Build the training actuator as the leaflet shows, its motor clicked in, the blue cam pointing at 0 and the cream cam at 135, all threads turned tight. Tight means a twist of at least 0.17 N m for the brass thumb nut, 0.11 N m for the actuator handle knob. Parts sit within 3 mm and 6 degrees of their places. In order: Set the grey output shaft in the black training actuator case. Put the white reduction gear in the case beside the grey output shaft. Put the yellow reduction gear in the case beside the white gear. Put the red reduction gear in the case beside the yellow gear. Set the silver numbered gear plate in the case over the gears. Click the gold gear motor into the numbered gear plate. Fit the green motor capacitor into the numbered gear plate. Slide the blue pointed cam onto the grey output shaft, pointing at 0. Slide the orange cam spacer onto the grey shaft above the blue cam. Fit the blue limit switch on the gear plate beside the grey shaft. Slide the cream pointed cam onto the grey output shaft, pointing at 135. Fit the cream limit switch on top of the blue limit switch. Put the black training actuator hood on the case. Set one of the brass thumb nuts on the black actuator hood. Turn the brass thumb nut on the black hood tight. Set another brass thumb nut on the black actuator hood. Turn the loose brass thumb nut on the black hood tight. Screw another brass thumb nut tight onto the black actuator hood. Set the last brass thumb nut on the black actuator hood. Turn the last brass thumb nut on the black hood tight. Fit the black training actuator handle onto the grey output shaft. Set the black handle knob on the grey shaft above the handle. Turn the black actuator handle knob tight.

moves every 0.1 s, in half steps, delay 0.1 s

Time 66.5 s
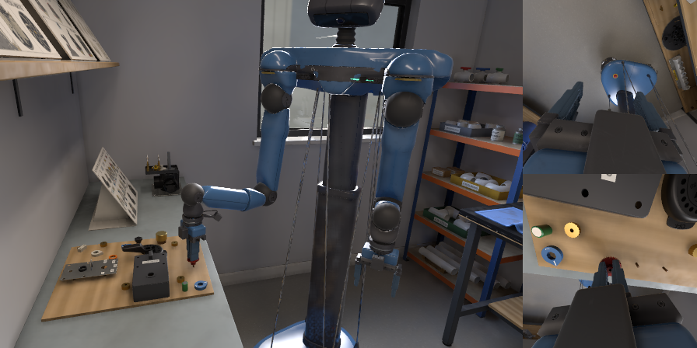C518 R445655507496600497438500579012e507617558 L588654464500600500411500545094e618615535

R499420498489500510500
R499452498
R497484499
hold
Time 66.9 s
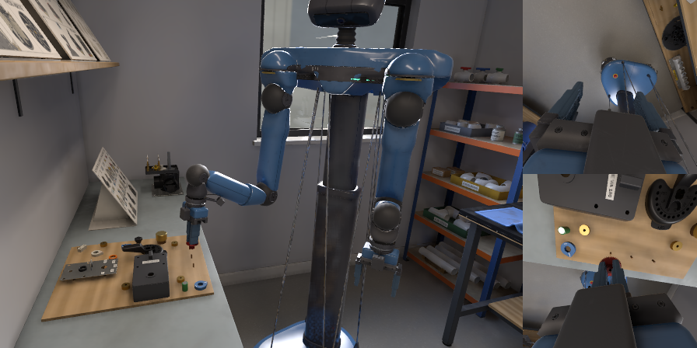C518 R445644506492599493438500579012e506617558 L589654464500600500411500545094e618615535

hold
hold
hold
R502500499
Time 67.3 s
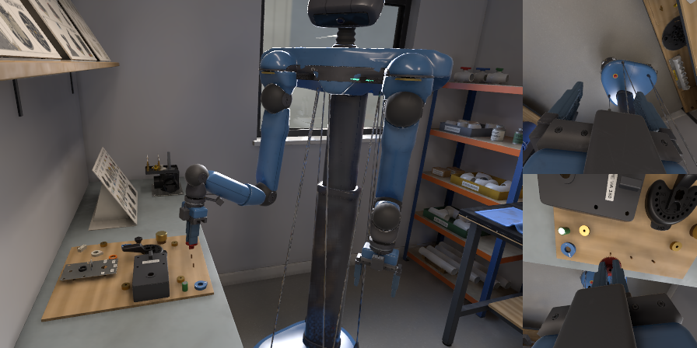C518 R445644506492599493438501579012e506617558 L589654464500600500411500545094e618615535

hold
hold
hold
B500497497
B501489486
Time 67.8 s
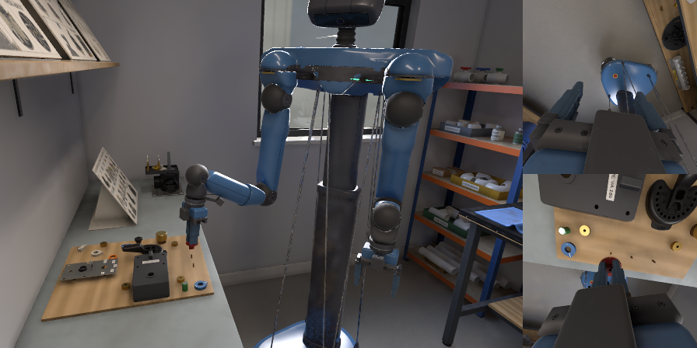C518 R445644506492599493438500579012e506617558 L588654464500600500411500545094e618615536

B502477471
B503466457
R489506506 B504456446
B504449438
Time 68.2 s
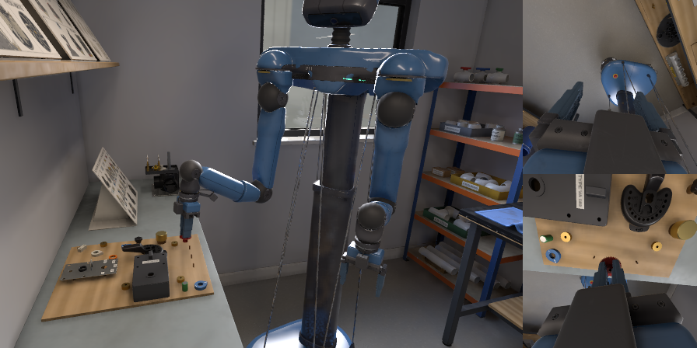C518 R431643523490599494446500584012e494617572 L570654466499600500416500554094e602615535

B503446434
B502446433
B502449435
B503455441
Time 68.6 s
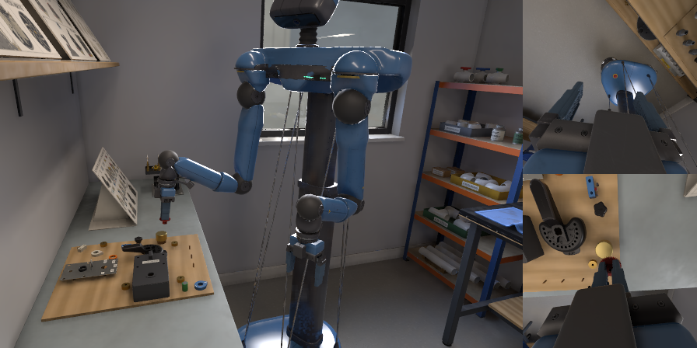C518 R404645564490599496465501594012e477617598 L528654480500600500429500570094e575615540

R504496500501500502500 B503463451
B502471463
R503498494 B501482477
hold
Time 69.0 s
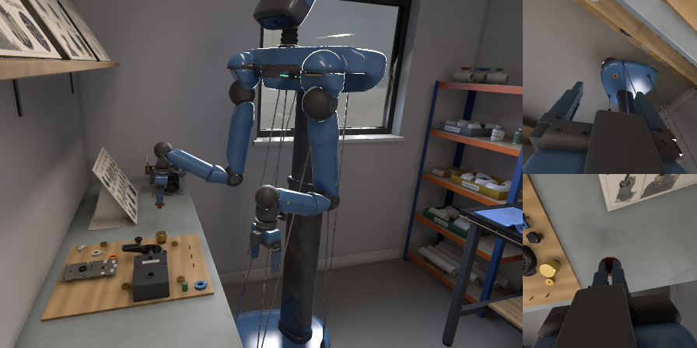C518 R392644594490599497478501598012e471617614 L503653493500600499439501579094e561615545

hold
hold
hold
hold
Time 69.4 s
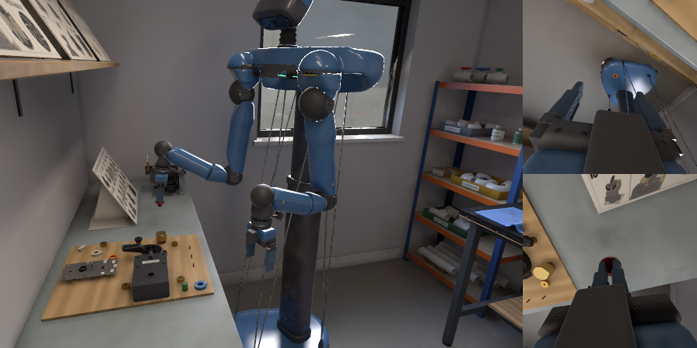C518 R394644593489599498479500598012e471617614 L504654493500600500440500580094e561615545

hold
hold
hold
hold
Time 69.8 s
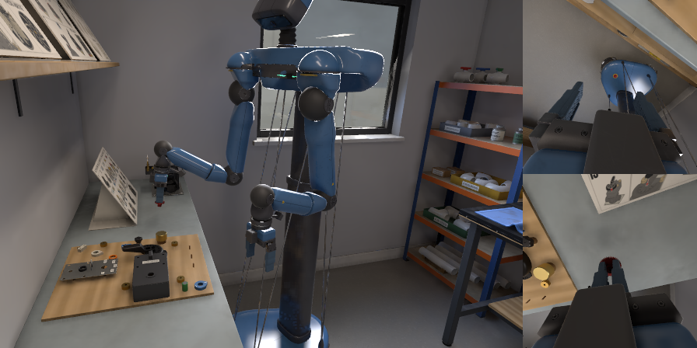C518 R392644594489599497479500598012e471617614 L503654494500600499440500580094e561615545

hold
R485482540501490506500
R465468584501480511500
R459462598502478512500
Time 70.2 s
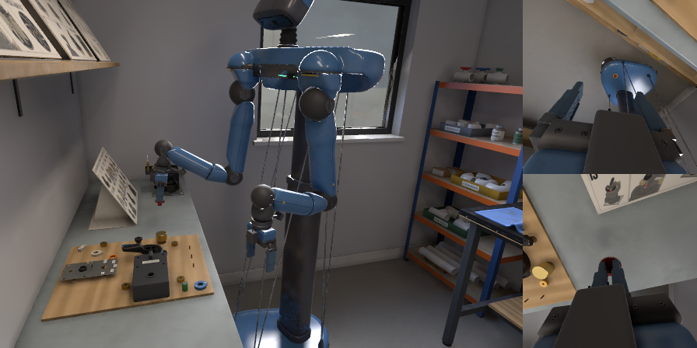C518 R391641600486599497473499596012e470617615 L503654493500600500440500580094e561615545

R459462598506478515500
R459460598509478513500
R461458597511480512500
R460460596514480513500
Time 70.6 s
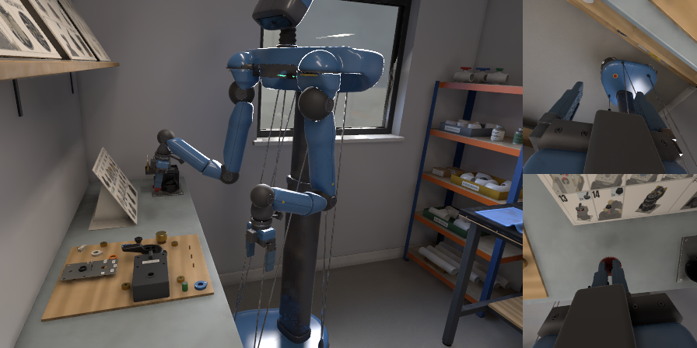C518 R382633622477597498458492590012e463616618 L503654493500600500440500580094e561615545

R461460597515478512500
R462460599515480508500
R462462599516480505500
R462462599518480504500
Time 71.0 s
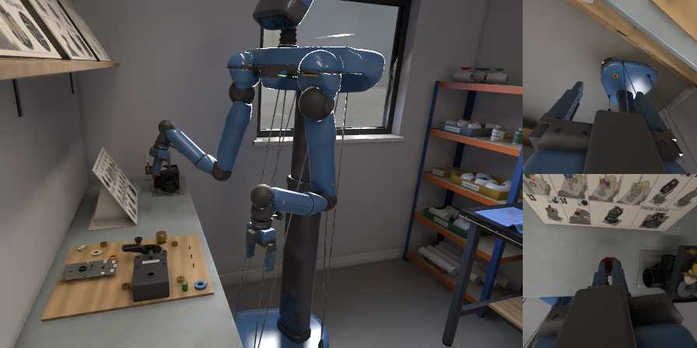C518 R373624643470595503445480581012e453613624 L503654493500600500440500580094e561615545

R464460598517480502500
R464460596518480500500
R464462596517480498500
R464466598514480493500
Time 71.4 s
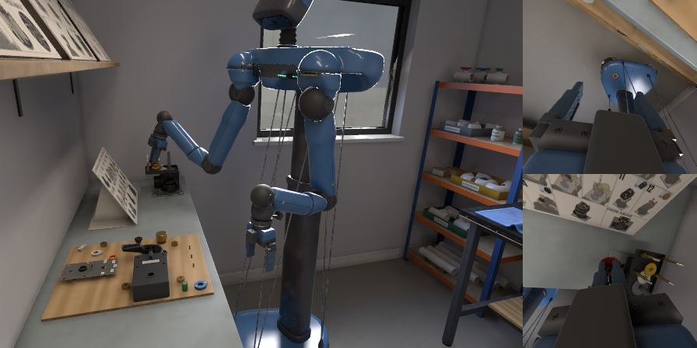C518 R365616665468594511433470568012e441607634 L503654493500600500440500580094e561615545

R464470600512478489500
R467484596510478484500
R473504586503482480500
R484536556494490476500
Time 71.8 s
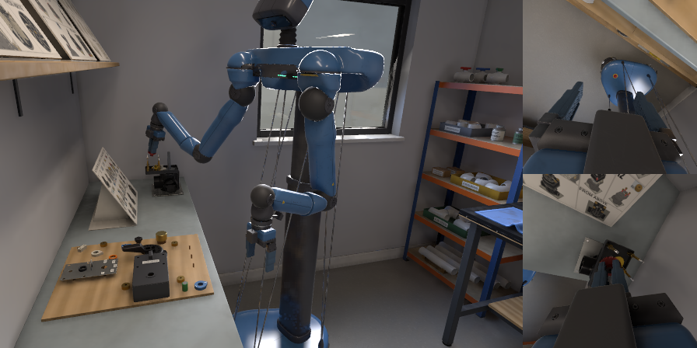C518 R358611687477596513420473554012e429596646 L503654493500600500440500580094e561615545

R497562524489496474500
R503562505488500477500
R502546499489500483500
R502530499492500489500
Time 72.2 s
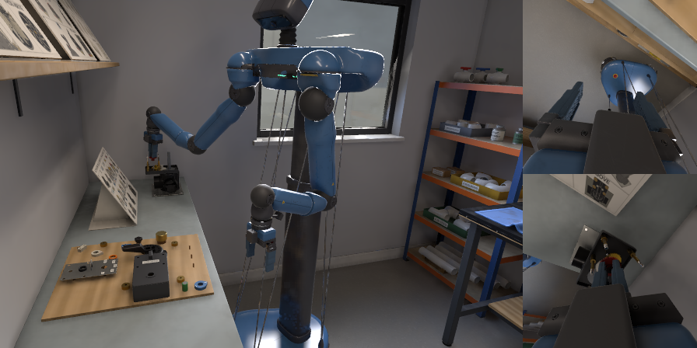C518 R357623693494600504415493553012e424590650 L503654493500600500440500580094e561615545

R504520498495500491500
R502514499497500495500
R502508499498500496500
hold
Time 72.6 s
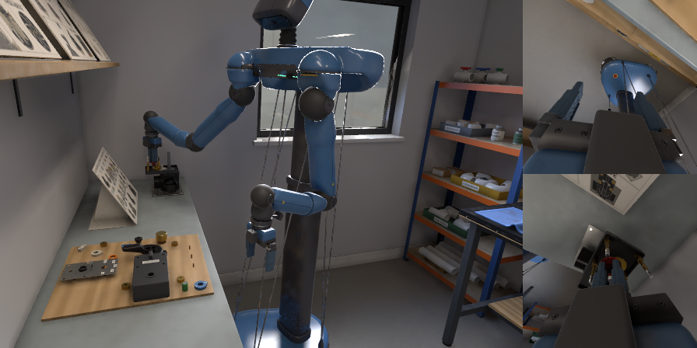C518 R357628693500600500415500552012e423589651 L503654493500600500440500580094e561615545

hold
R497506499
R498512501
R498514501
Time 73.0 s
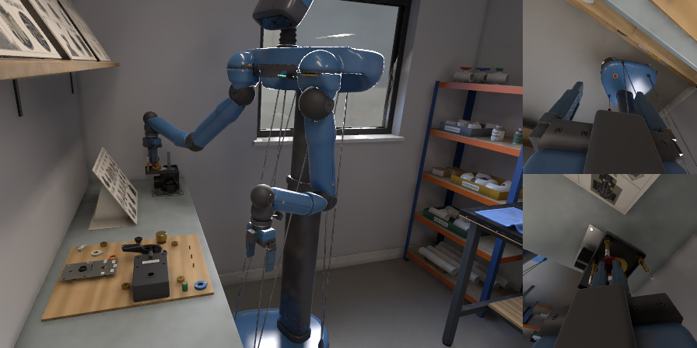C518 R357629692500600500415500553012e423588651 L503654493500600500440500580094e561615545

R498514501
R500512500
hold
hold
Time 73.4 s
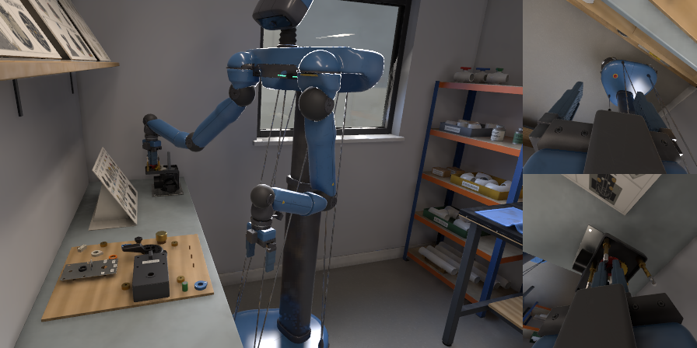C518 R357631693500600500415500553012e423589651 L503654493500600500440500580094e561615545

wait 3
R501498502
hold
hold
R500512500
R500526500
R500526500
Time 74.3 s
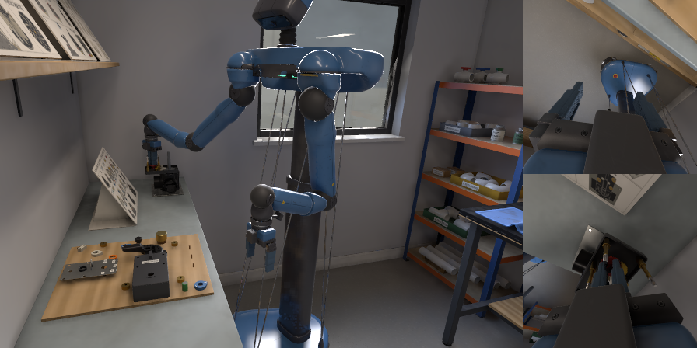C518 R357633693500600500415500553012e423589651 L503654493500600500440500580094e561615545

R501518502
R501510502
hold
hold
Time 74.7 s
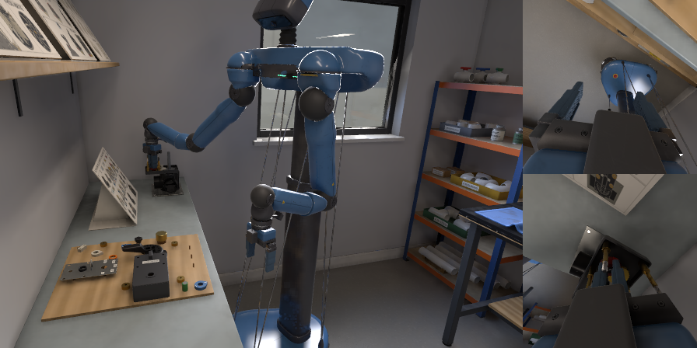C518 R357636693500600500415500553012e424589651 L503654493500600500440500580094e561614545

hold
R500502500499500498510
hold
R500502500500500500500
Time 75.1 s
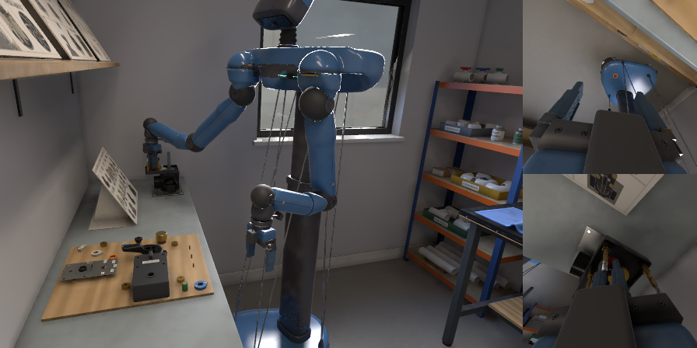C518 R357636693501600500415501553020e423589651 L503654493500600500440500580094e561615545

hold
hold
hold
R498466501504500507500
R495430503510500515500
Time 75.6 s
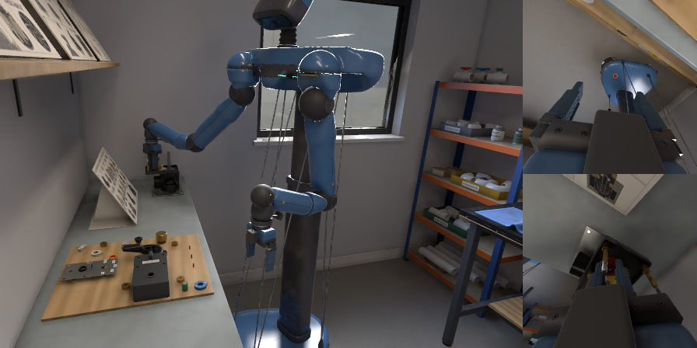C518 R356634693498600501415498553022e424590651 L503654493500600500440500580094e561615545

R497414504512500519500
R498416501509500518500
R496416502509500518500
R495422503510500515500
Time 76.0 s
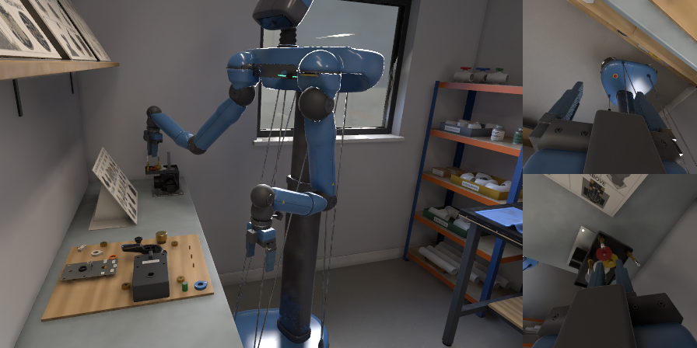C518 R355615693484598510416481552022e426592650 L503654493500600500440500580094e561615545

R497454504506500508500
R498486501
hold
hold
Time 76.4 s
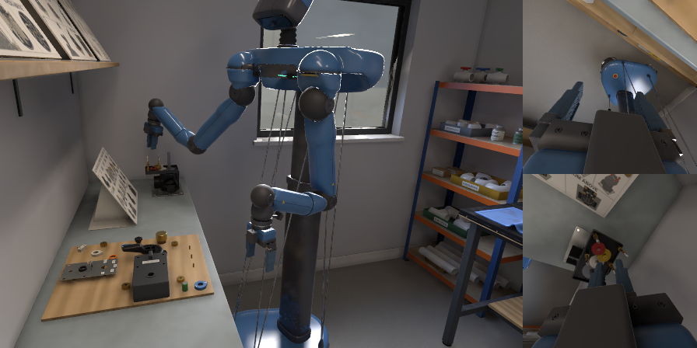C518 R355609694481597512417477551022e425591650 L503654493500600500440500580094e561615545

B500500501
B501504508
B502510522
B503518537
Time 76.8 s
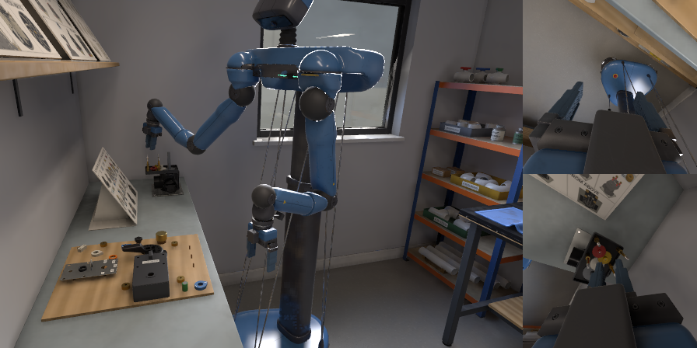C518 R352609688480597511416477549022e424591645 L507653492500600499437501578094e563615544

B503525550
B503531560
R505492493501500502500 B504534567
B504535569
